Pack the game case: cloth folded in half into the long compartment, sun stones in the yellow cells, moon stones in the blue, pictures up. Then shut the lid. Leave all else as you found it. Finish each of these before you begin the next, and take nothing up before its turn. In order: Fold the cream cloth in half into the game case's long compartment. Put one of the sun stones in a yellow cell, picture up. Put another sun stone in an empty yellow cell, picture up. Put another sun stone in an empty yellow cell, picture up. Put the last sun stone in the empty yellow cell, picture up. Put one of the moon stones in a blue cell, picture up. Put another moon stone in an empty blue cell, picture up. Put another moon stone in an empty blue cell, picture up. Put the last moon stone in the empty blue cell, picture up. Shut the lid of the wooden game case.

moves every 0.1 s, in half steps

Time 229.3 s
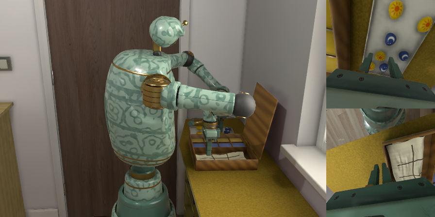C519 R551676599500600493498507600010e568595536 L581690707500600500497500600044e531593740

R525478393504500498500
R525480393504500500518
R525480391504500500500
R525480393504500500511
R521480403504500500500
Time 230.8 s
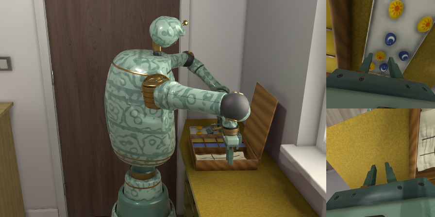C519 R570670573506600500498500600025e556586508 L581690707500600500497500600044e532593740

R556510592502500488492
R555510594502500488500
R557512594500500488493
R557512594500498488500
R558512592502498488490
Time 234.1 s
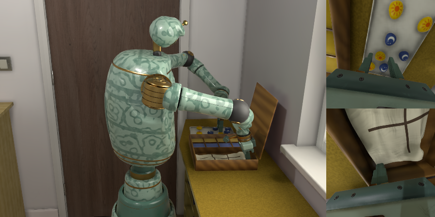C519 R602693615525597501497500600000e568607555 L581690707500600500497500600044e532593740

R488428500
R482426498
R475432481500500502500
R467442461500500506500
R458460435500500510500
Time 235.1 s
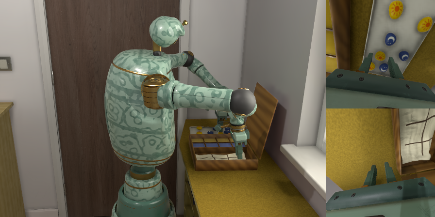C519 R581671584511599501497500600036e564587522 L581690707500600500497500600044e531593740

R443484400498500514500
R445484402498500514509
R448486411500500512500
R456488425500500510500
R473494455
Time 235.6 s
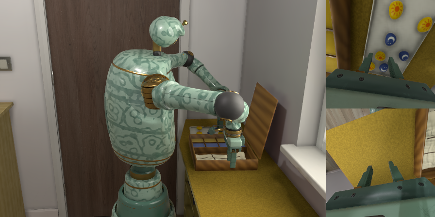C519 R568668562501600501497499600046e549583500 L581690707501600500497500600044e531593740

R490498484498500504500
hold
hold
L506510502
L510522502500502500500
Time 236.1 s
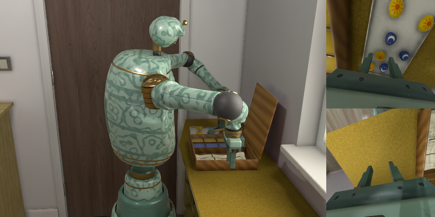C519 R567668561500600500497500600046e548583499 L582692707500600500497500600044e532593739

L508530502
L502530502
L500518502500500500500
hold
hold
L498500500500500500472
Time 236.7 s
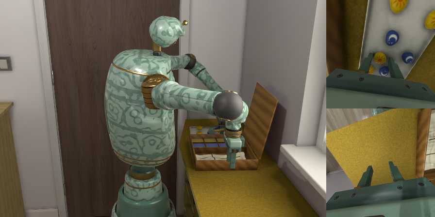C519 R567668561500600500497500600046e548583499 L583697707500600500498500600044e534596738

hold
hold
hold
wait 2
L500470496
L504442488
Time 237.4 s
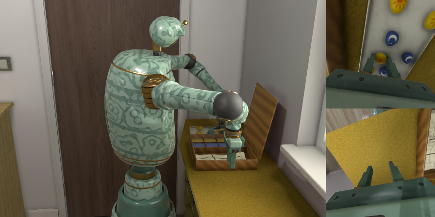C519 R567668561500600500497500600046e548583499 L583695707500600500498500600032e534595738

L515428462
L524434435
L532450413500498502500
L537470401
L539486395
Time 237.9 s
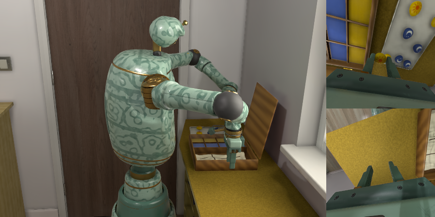C519 R567668561500600500497500600046e548583499 L590680689499600500497500600032e542589732

L535498397
L528514419
L520528445
L509542474
L502544492500500498510
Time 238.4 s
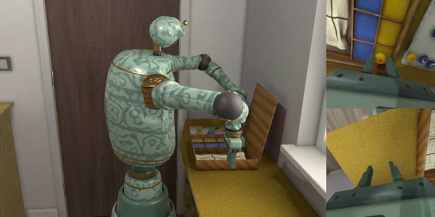C519 R567668561500600500497500600046e548583499 L596684671499600500497500600032e554594718

L498528502500500498506
hold
hold
L500498500
hold
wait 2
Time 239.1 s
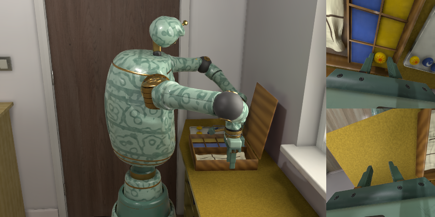C519 R567668561500600500497500600046e548583499 L596689671500600500497500600038e554596717

L498476500
L496456502
L482452516
L459464533500500500504
L437482552
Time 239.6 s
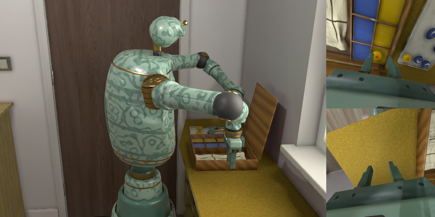C519 R567668561500600500497500600046e548583499 L593681673500600500497500600038e550590723

L418494568500502502504
L412498572
L410500572
L412504572500500500500e402508567
L414508572e392522561
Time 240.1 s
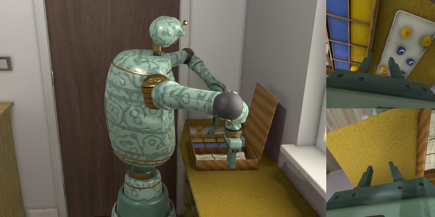C519 R567668561500600500497500600046e548583499 L570680693500600500497500600046e528589742

L422522566e401526547
L432536556e425516530
L447542545e445514519
L459540535e456518513
L475526521
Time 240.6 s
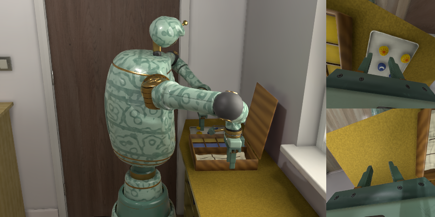C519 R567668561500600500497500600046e548583499 L553689707500600500498500600046e509595750

L490510508
hold
hold
L496512500
L494524502
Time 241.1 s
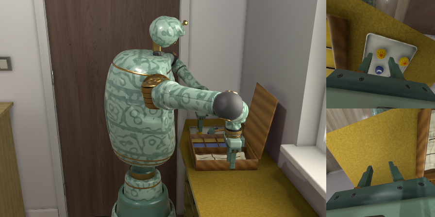C519 R567668561500600500497500600046e548583499 L552691708500600500497500600046e508595750

L496530502
L498526500
L498514500
L498504500
hold
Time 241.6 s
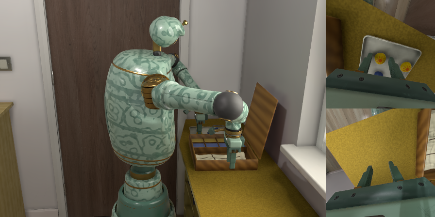C519 R567668561500600500497500600046e548583499 L551697708500600500497500600046e510597749

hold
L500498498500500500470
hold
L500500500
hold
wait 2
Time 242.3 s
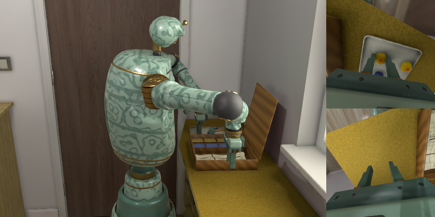C519 R567668561500600500497500600046e548583499 L551697708500600500497500600031e510597749

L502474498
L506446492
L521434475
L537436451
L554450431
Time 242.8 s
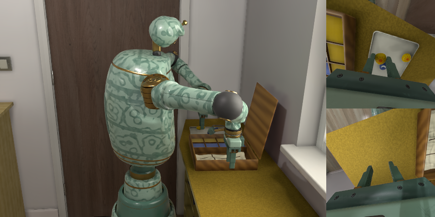C519 R567668561500600500497500600046e548583499 L556684703500600500497500600032e511594749

L562466422
L564484418e599496453
L566496418
L566500416
L562502420
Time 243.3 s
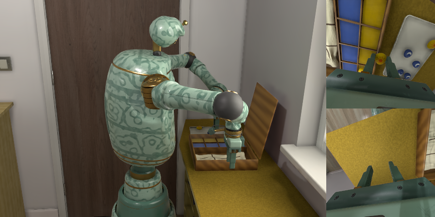C519 R567668561500600500497500600046e548583499 L571680683499600500497500600031e537594736

L548516439500500498500
L529532463
L512542484
L504542496500500498510
L500526502500500500506
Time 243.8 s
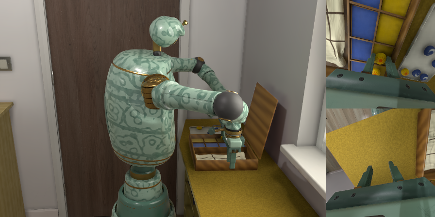C519 R567668561500600500497500600046e548583499 L580687671500600501497499600031e546600726

L498508502
hold
hold
hold
L500478500
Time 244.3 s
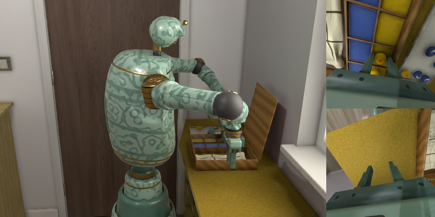C519 R567668561500600500497500600046e548583499 L580689671500600501497499600037e546600726

L498458500
L494454506500494500500
L492462516500486500500
L487478528500476500500
L483492536500466500500
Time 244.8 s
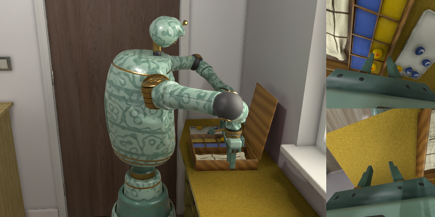C519 R567668561500600500497500600046e548583499 L579680674500600500487500599037e542595731

L479498541500462500500
L479498541500462500503
L479500541500464500500
L479500541500464500500
L481500541500464500500
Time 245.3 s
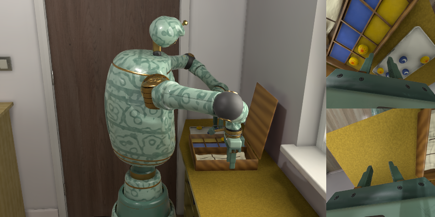C519 R567668561500600500497500600046e548583499 L573680686500600500454500589040e532596739

L479500539500462500505
L479500541500462500500
L479498541500464500500
L481498541500464500500
L481500541500464500500
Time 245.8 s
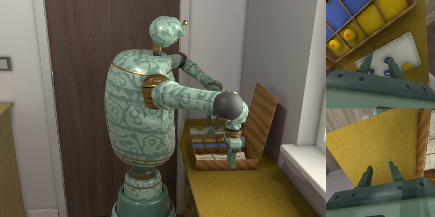C519 R567668561500600500497500600046e548583499 L568680697500600500427500568045e521596745

L481500541500464500500
L479500541500462500500
L479498541502462500500
L479498541502464500500
L479502539500464500500
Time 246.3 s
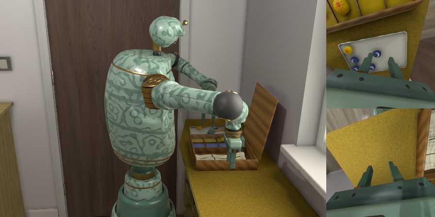C519 R567668561500600500497500600046e548583499 L563680708500600500408500539045e510595749

L481504539500462500500
L481506537500462500500
L481510537500466500500
L477522545500472500500
L475532553500478500500
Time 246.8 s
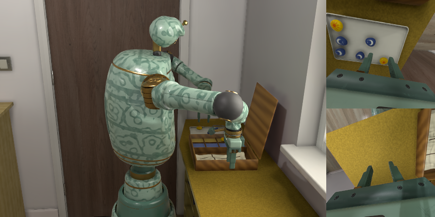C519 R567668561500600500497500600046e548583499 L558683719500600500400500508045e501595752

L475540553500484500500
L479538545500488500500
L487524526500492500500
hold
L498500500
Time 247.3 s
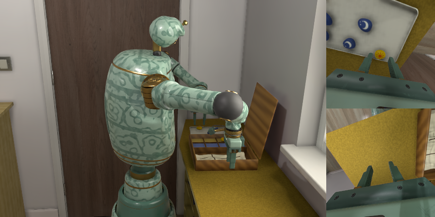C519 R567668561500600500497500600046e548583499 L554691728500600499400500498045e497595752

hold
L500502500
L502512502502500500500
L502522502502502500500
L500528502
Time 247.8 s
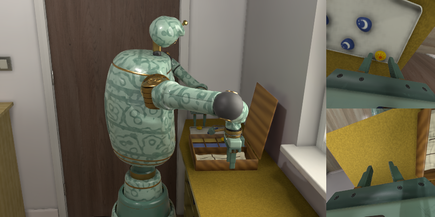C519 R567668561500600500497500600046e548583499 L554694728500600500400500499045e499596752

L500526500
L500514500
hold
hold
L498500500500500500471
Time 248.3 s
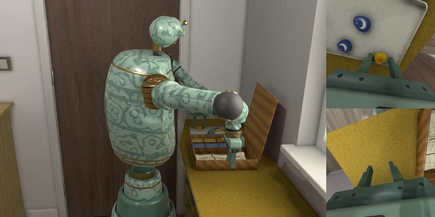C519 R567668561500600500497500600046e548583499 L554697728500600500400500499045e501597751

hold
hold
L500500500
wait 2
L500472498
L502446490
L505432466500508500500
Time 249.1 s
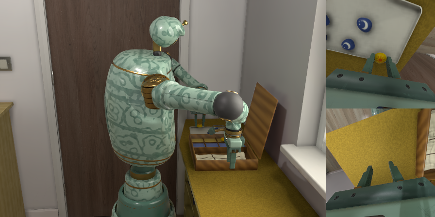C519 R567668561500600500497500600046e548583499 L554691727500600500400500499033e498595752

L508436440500518500500
L510452438500522500500
L509472446500524500500
L507488456500528500500
L505494464500534500500
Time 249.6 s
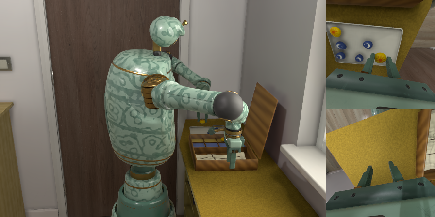C519 R567668561500600500497500600046e548583499 L556681713501600501402500520033e501595751

L505496466500538500500e526500495
L505496464498538500500e530496493
L507498462500536500500
L505500462500536502500
L505500462500538502500
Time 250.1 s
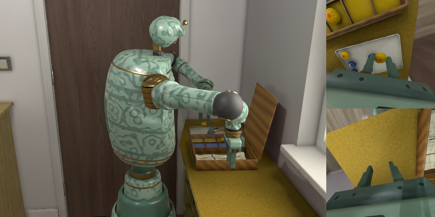C519 R567668561500600500497500600046e548583499 L558680704500600501414500552033e509595750

L505498462500538500500
L505498462500538500500
L505500462498538500500
L507500460498538500500
L505498460500538500500
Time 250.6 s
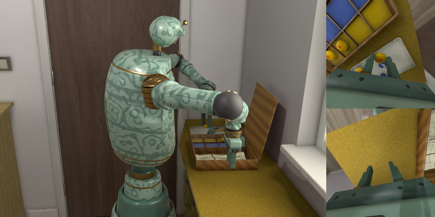C519 R567668561500600500497500600046e548583499 L559680694500600500438500579033e518596747

L505498462500536500500
L505500462500536500500
L505500462500538500500
L505498462500538500500
L505498462500536500500
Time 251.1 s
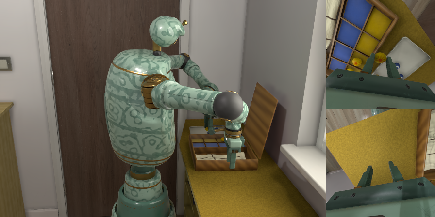C519 R567668561500600500497500600046e548583499 L561680683500600501469499595033e528597742

L505500462498536500500
L507500460498536500500
L507502460500532500500
L505514462500518500500
L505530466500506500500
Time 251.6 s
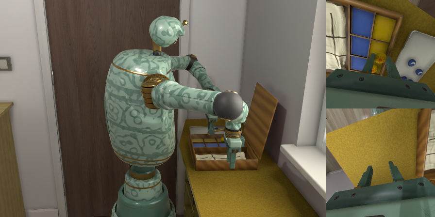C519 R567668561500600500497500600046e548583499 L563682673500600500497500600033e537598735

L503540480
L500542494500500498510
L498526500500500498506
L498508500
hold
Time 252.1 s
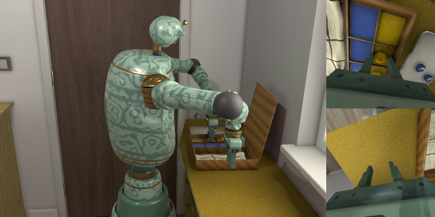C519 R567668561500600500497500600046e548583499 L563689670500600501497499600039e540602732

L500500500
hold
hold
hold
L500478500
L500458500
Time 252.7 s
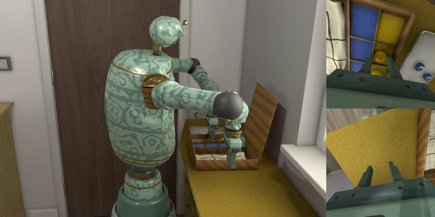C519 R567668561500600500497500600046e548583499 L563687670501600500497500600039e540602732

L506454506500494500500
L512462512500488500500
L521476523500478500500
L527490531500470502503
L533498533500466502500
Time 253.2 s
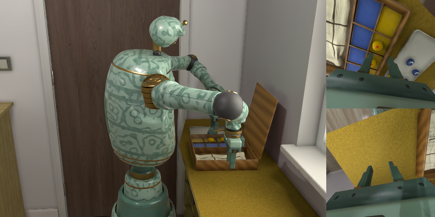C519 R567668561500600500497500600046e548583499 L568680676500600500479500598042e537597735

L535500535500464500503
L535500535500464500500
L533500535500464498500
L533500535500464500500
L535500535500464500500
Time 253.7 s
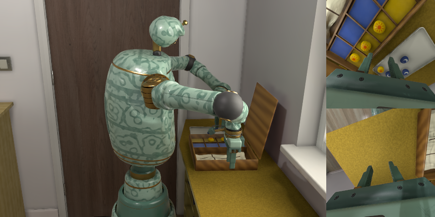C519 R567668561500600500497500600046e548583499 L578680685499600500448500585045e534598737

L533502535500466500500
L533504535500466498500
L531506533500464498500
L531512533500468500500
L537522537500480500500
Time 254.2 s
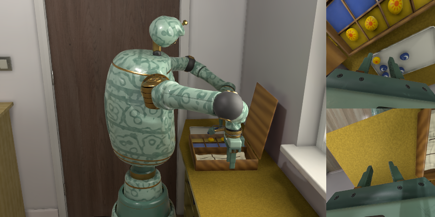C519 R567668561500600500497500600046e548583499 L587682694500600499425500566045e534599737

L541532541
L537540541
L531538533
L518524518
hold
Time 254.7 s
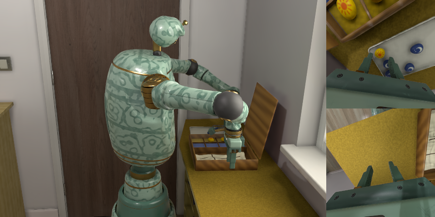C519 R567668561500600500497500600046e548583499 L595691701500600499424500565045e537604734

hold
hold
L500516498502500500500
L498530496
L492524500502500500500
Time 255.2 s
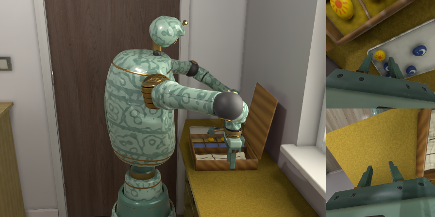C519 R567668561500600500497500600046e548583499 L595695701500600500424500565045e538605733

L488508508
L484500514
L486498514
L492502508
L498504500
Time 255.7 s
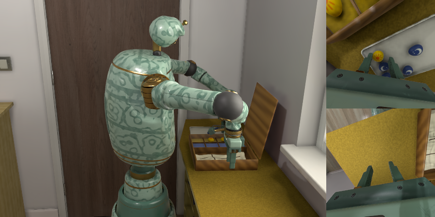C519 R567668561500600500497500600046e548583499 L592695704500600500424500565045e535605735

L500508498
L500508498
L500506498
hold
hold
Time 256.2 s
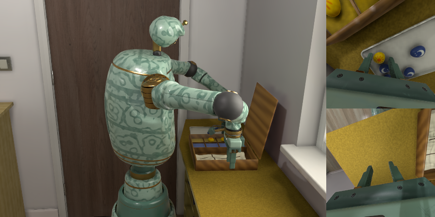C519 R567668561500600500497500600046e548583499 L592697703500600500424500565045e536606734

L500498502500500500471
hold
hold
hold
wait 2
L498474498
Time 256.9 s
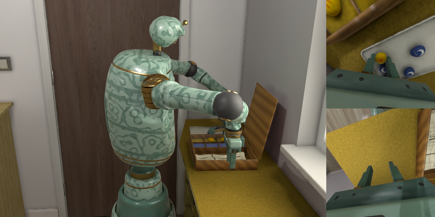C519 R567668561500600500497500600046e548583499 L592697703500600500424499565030e536606734

L492448494
L475434479
L455436467
L447450461498506500500
L447468461498514500500e482478516
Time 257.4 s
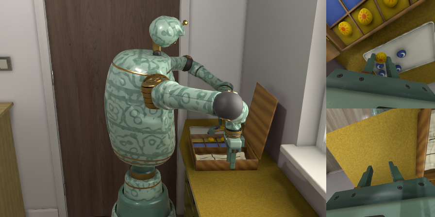C519 R567668561500600500497500600046e548583499 L583682696501600500426500567030e531599740

L449482463500524500500
L453490467500532500500
L451496465500536502500
L451498463500536502500
L451500463500536500500
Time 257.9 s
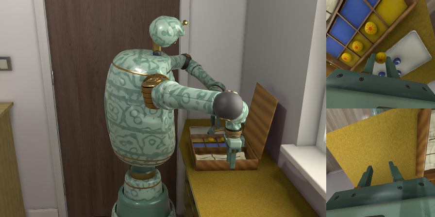C519 R567668561500600500497500600046e548583499 L570680687501600501449500586030e529597741

L449500465498536500500
L449498465498536502500
L449498465500536502500
L449500463500536500500
L451500463500534500500
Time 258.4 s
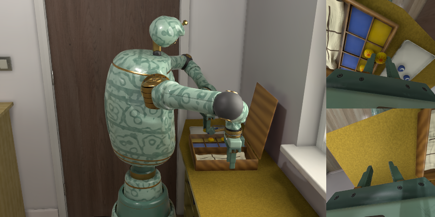C519 R567668561500600500497500600046e548583499 L556680678501600500480500598030e529597741

L449500463500532500500
L451502465500528500500
L459516471500518502500
L471532479
L484542490
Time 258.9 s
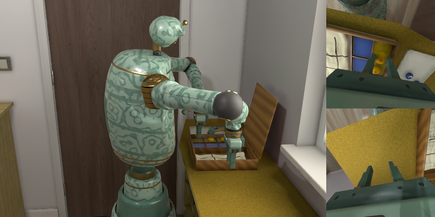C519 R567668561500600500497500600046e548583499 L546684671500600501497499600030e534601737

L494540496498500500510
L498524500500500498506
hold
L500500500500500500500
hold
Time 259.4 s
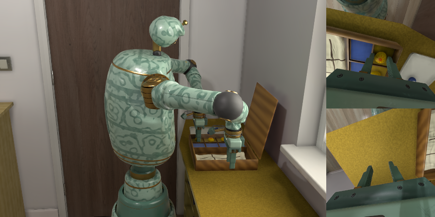C519 R567668561500600500497500600046e548583499 L546690670500600500497500600036e535604736

hold
hold
L500494500
L500478500
L500462502
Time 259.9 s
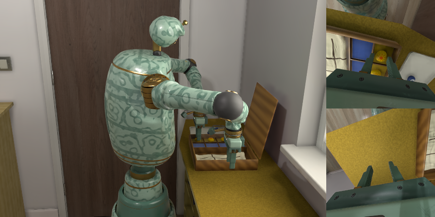C519 R567668561500600500497500600046e548583499 L546686670500600500497500600036e535603736

L504456510
L511460522500500500505
L527476549
L538492573500500500505
L544500587
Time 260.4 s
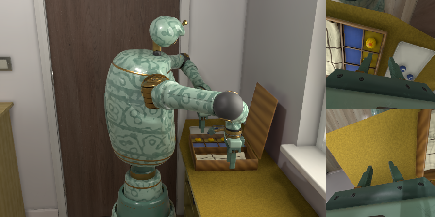C519 R567668561500600500497500600046e548583499 L551680680500600500497500600046e526596743

L544502589
L544506587
L542514583
L538526575
L532536563
